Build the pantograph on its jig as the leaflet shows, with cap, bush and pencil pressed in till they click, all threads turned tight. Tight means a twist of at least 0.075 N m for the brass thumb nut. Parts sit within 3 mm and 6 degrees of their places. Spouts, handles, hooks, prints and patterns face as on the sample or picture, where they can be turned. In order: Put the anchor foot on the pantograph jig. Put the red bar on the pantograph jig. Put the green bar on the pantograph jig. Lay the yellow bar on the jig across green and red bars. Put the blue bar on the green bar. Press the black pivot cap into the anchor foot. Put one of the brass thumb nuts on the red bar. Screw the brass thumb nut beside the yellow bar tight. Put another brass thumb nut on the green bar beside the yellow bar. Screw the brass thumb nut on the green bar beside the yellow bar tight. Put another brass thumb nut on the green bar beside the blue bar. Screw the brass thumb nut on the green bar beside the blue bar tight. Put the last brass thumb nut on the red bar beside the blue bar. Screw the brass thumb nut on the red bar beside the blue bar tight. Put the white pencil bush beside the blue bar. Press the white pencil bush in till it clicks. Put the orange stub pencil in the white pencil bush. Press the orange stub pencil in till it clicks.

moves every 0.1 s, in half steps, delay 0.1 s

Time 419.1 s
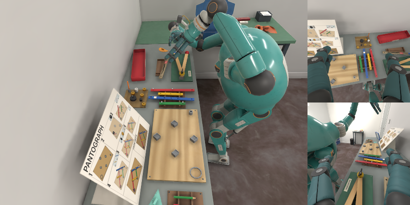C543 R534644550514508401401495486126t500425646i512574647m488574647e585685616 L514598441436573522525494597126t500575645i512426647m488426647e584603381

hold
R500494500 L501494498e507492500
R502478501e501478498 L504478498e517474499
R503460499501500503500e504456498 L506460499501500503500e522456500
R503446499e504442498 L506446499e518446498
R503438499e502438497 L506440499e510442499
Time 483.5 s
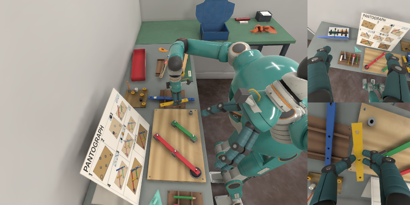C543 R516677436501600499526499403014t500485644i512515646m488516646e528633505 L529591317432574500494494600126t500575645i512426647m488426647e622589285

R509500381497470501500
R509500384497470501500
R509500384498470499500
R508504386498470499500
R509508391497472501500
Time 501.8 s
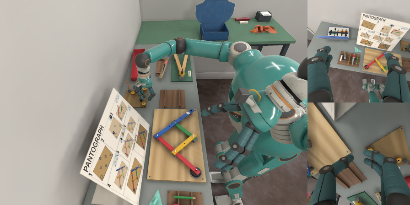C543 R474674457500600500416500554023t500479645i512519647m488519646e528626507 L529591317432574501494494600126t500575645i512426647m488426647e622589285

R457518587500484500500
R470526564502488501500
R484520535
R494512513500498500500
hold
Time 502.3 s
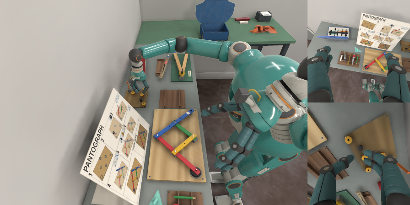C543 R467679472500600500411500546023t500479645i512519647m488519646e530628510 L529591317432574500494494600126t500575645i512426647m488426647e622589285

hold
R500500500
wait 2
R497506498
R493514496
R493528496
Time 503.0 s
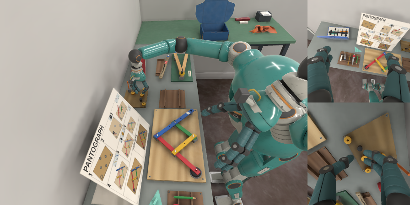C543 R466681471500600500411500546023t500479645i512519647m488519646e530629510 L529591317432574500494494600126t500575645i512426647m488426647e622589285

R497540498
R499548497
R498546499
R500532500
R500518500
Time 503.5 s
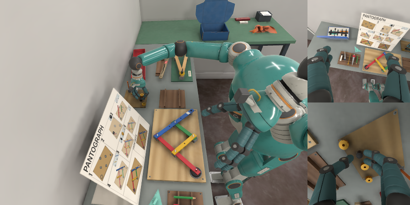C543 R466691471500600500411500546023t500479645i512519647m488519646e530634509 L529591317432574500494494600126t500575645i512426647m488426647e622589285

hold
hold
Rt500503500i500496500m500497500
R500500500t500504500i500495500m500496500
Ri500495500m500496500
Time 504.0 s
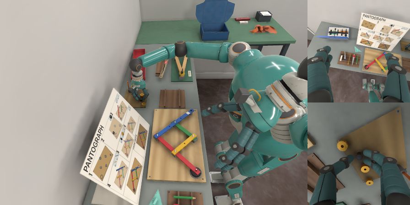C543 R466692471500600500411500546018t500482645i512517647m488517646e530635509 L529591317432574500494494600126t500575645i512426647m488426647e622589285

Rt500504500i500495500m500496500
Rt500504500i500495500m500496500
Rt500504501i500495500m500496501
Rt500504501i500495500m500496501
Rt500499500i500497500m500500499
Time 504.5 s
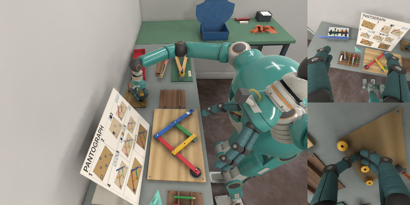C543 R466692471500600500411500546008t500486646i512511647m488513647e530635509 L529591317432574500494494600126t500575645i512426647m488426647e622589285

Rt500503498i500497498m500497498
Rt500507496i500496497m500495497
Rt500510496i500495497m500494498
Rm500494498
Rt500507497
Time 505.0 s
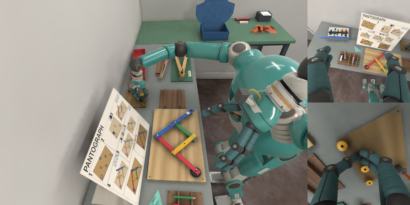C543 R466692471500600500411500546006t500488645i512510646m488512646e530635509 L529591317432574500494494600126t500575645i512426647m488426647e622589285

Ri500494498m500493498
hold
R500498500
R500492500
R501480498
R505458492
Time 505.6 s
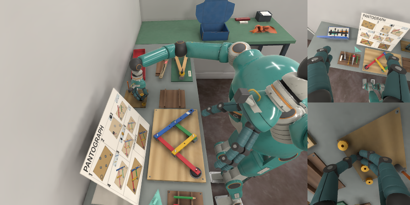C543 R466690471500600500411500546006t500487645i512509646m488512646e530634509 L529591317432574500494494600126t500575645i512426647m488426647e622589285

R510438481e497466501
R524426456e494460494
R540426428
R550440406
R555460398
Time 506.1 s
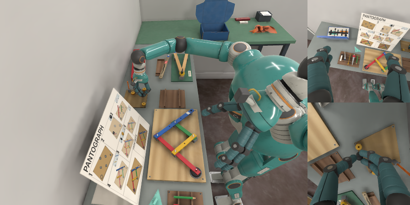C543 R474673456500600500411500546006t500487645i512509646m488512646e528626506 L529591317432574500494494600126t500575645i512426647m488426647e622589285

R557480394
R559494393
R560500391e479498441
R559498393e481496437
R559500393e482498429
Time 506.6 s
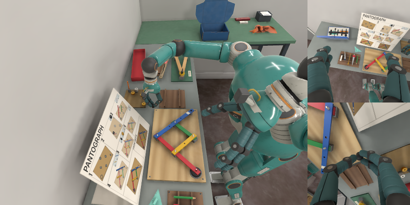C543 R489670426500600500411500546006t500487645i512509646m488512646e523625492 L529591317432574500494494600126t500575645i512426647m488426647e622589285

R559502393
R559500393
R559500393
R559500393
R559500393
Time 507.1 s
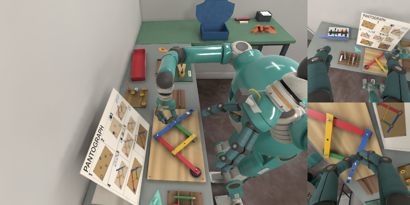C543 R505670397500600500411500546006t500487645i512509646m488512646e520625469 L529591317432574500494494600126t500575645i512426647m488426647e622589285

R560500391
R557500391501500498500
R557500391e526486395
R559500393e534484398
R559504393e543490402
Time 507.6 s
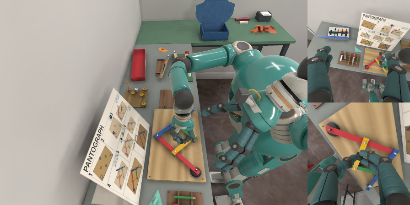C543 R520670367500600501411500547006t500487645i512509646m488512646e526623441 L529591317432574500494494600126t500575645i512426647m488426647e622589285

R554508399
R544518419
R533524443
R515518469
R506512487
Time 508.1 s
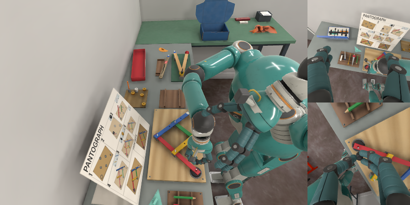C543 R530675348500600501411499546006t500487645i512509646m488512646e537623422 L529591317432574500494494600126t500575645i512426647m488426647e622589285

hold
hold
hold
hold
Ri500496499m500493497
hold
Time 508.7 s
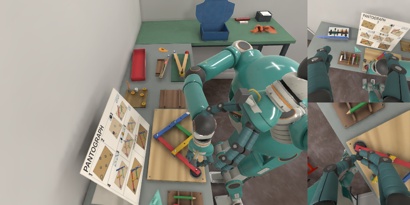C543 R531675348500600500411500546006t500487645i512509646m488512646e537624422 L529591317432574500494494600126t500575645i512426647m488426647e622589285

hold
R498504499
R497510501
R498520499
R498528499501500503500
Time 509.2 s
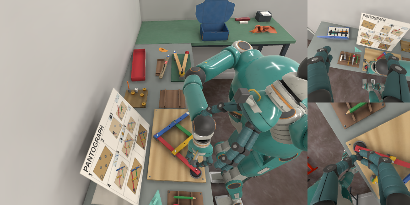C543 R530677348500600500411500546006t500487645i512510647m488512646e537625422 L529591317432574500494494600126t500575645i512426647m488426647e622589285

R500532500
R500530500
R500522500
R500516500
R500512500
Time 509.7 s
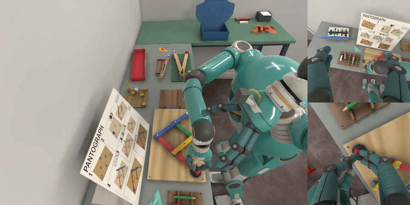C543 R530684348499600501411498546006t500487645i512510647m488512646e537629422 L529591317432574500494494600126t500575645i512426647m488426647e622589285

R500510500
R500510500
R500508500t500507498i500495498
R500506500
hold
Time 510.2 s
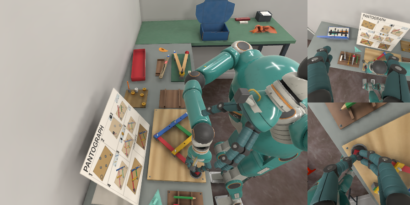C543 R530686348498600501411498546006t500487645i512509646m488511646e537630422 L529591317432574500494494600126t500575645i512426647m488426647e622589285

R500504500
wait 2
Rt500515493i500490496m500488495
Rt500525486i500481491m500480490
R500506500t500529482i500477488m500476487
Rt500529482m500475487
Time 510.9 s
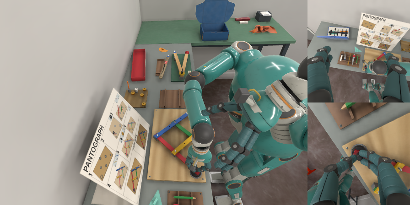C543 R530687348498600500411498546003t500489644i512507646m488511646e537630422 L529591317432574500494494600126t500575645i512426647m488426647e622589285

R500510500
R500512500t500528483
R499516502
R499520502
R499522502
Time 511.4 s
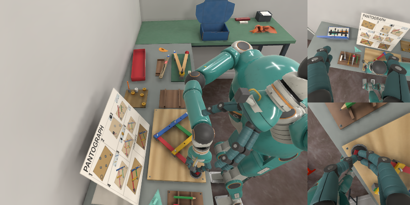C543 R530687348498600500411498546002t500489644i512507645m488511646e537631422 L529591317432574500494494600126t500575645i512426647m488426647e622589285

R499524502i500479488m500476488
R499526502
hold
R499526502
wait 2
R499518502
R499512502
R499506502
R499500502
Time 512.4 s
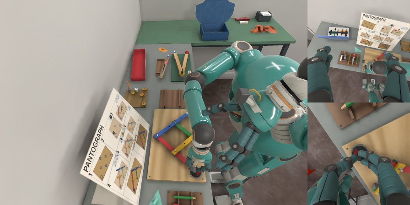C543 R530687348498600501411498546002t500489644i512507645m488511646e537631422 L529591317432574500494494600126t500575645i512426647m488426647e622589285

R499498502
R499496502
R499496502
hold
hold
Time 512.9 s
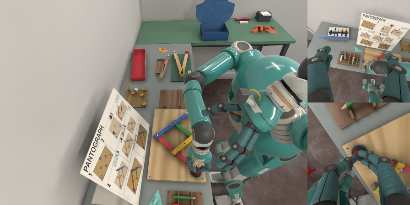C543 R530687348498600500411498546002t500490644i512506645m488512646e537630422 L529591317432574500494494600126t500575645i512426647m488426647e622589285

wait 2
R499500502
R499502502
R499504502
Rt500521488i500484492m500481491
Rt500508497i500494498m500493498
Rt500499500i500501500m500501500
Rt500498500i500502500m500502500
Rt500498499i500503500m500504500
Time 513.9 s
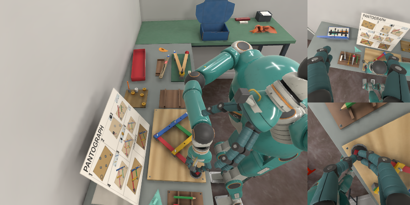C543 R530687348498600501411498546006t500486645i512507645m488513646e537631422 L529591317432574500494494600126t500575645i512426647m488426647e622589285

Rt500497499i500505500m500504500
Rt500495500i500511501m500505500
Rt500494501i500513501
Rt500497501i500510501
Rt500499501i500503501
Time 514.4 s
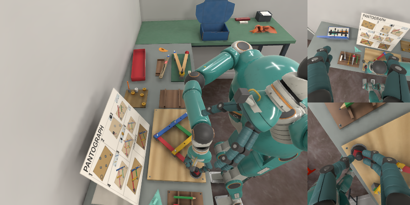C543 R530687348498600501411498546021t500480645i512520646m488519646e537631422 L529591317432574500494494600126t500575645i512426647m488426647e622589285

Rt500500501
hold
Ri500499500
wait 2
R500492500t500496500i500504500m500504500e499488502
R499480502
R495458508500496500500i500503500
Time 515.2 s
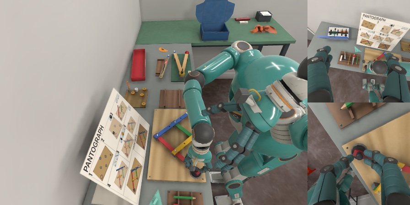C543 R530685348498600501411498546027t500478646i512522647m488522646e537629422 L529591317432574500494494600126t500575645i512426647m488426647e622589285

R488444518500490500500
R474452547500478500500t500499500
R459470574500466500500
R446486596498456499500
R441496607498450499500e451502607
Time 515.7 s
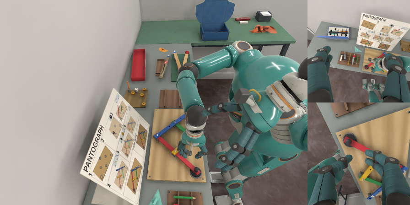C543 R522675363499600500403499523030t500476646i512523647m488523646e528625437 L529591317432574501494494600126t500575645i512426647m488426647e622589285

R440500609500448500500e461500606
R441500607502448501500e472502601
R440502609500448500500e479506601
R439500611500448500500
R439500611500448500500
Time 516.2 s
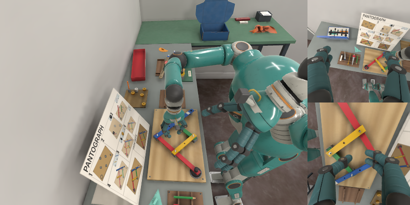C543 R506675393499600499403499475030t500476646i512523647m488523646e520626466 L529591317432574501494494600126t500575645i512426647m488426647e622589285

R440500609500448500500
R441500607502448501500
R441500607502448501500
R440500609500448500500e514494576
R440500609500448500500e518492571
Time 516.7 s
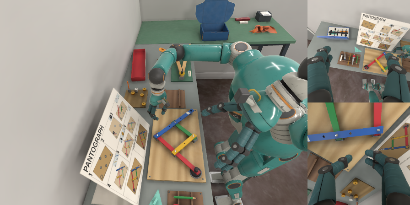C543 R490675423500600499426499433030t500476646i512523647m488523646e522627490 L529591317432574501494494600126t500575645i512426647m488426647e622589285

R440502609500448500500e517494561
R440502606502448501500e517496554
R440504606502448501500e517496547
R443508601502450501500
R455516583499460502500
